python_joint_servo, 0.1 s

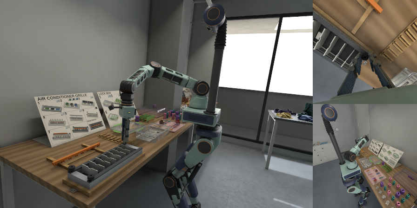R joints -25 71 66 83 -68 69 -133, 306 511 847, 0 1 -100, 80 -60 0, 24. Torso joints 357. Base. Camera -230 1272 1211, 42 -89 -17, -89 -44 8
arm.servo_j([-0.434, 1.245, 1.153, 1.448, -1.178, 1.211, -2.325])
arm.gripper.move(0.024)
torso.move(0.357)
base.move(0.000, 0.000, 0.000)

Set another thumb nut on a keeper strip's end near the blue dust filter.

arm.servo_j([-0.440, 1.245, 1.153, 1.438, -1.174, 1.223, -2.337])
arm.gripper.move(0.000)
